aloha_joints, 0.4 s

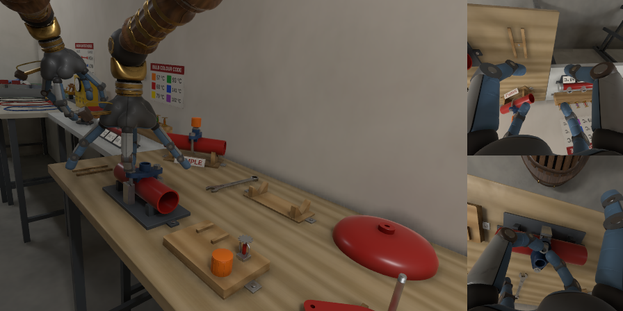R joints 20 55 -115 91 52 -71 26, 494 45 984, 0 -1 -100, 51 86 -1, 14, tips 0 -17 162, 132 0 167, -1 16 162, -138 0 165. L joints -63 49 127 123 -16 -75 -120, 499 405 1087, 39 15 -91, -70 69 -19, 110, tips 0 65 179, 64 0 179, 0 -65 179, -65 0 178. Torso joints 722. Base. Camera 199 -593 1238, 69 67 -29, 71 -69 9
[-1.099, 0.849, 2.219, 2.149, -0.277, -1.305, -2.102, 0.56, 0.000, 0.065, 0.179, 0.064, 0.000, 0.179, 0.000, -0.065, 0.179, -0.065, 0.000, 0.178, 0.351, 0.967, -2.009, 1.591, 0.909, -1.233, 0.459, 0.07, 0.000, -0.017, 0.162, 0.132, 0.000, 0.167, -0.001, 0.016, 0.162, -0.138, 0.000, 0.165, 0.722, 0.000, 0.000, 0.000]

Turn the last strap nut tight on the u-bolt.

[-1.099, 0.850, 2.219, 2.152, -0.276, -1.307, -2.102, 0.56, 0.000, 0.064, 0.179, 0.065, 0.000, 0.179, 0.000, -0.065, 0.179, -0.065, 0.000, 0.179, 0.260, 1.122, -2.146, 1.598, 1.031, -1.079, -0.296, 0.10, 0.000, -0.020, 0.162, 0.136, 0.000, 0.165, -0.001, 0.020, 0.162, -0.140, 0.000, 0.163, 0.721, 0.000, 0.000, 0.000]
